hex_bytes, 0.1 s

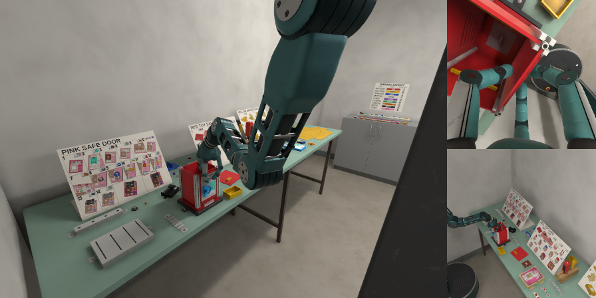R -58 408 753, -2 100 4, 73 4 -68, 25, tips 0 -23 152, 17 10 152, -17 10 152. Base. Camera 559, 0 35 94, 100 -1 0

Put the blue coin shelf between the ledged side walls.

8017FC7A6800800800D5F800800800800800800800800800800800800
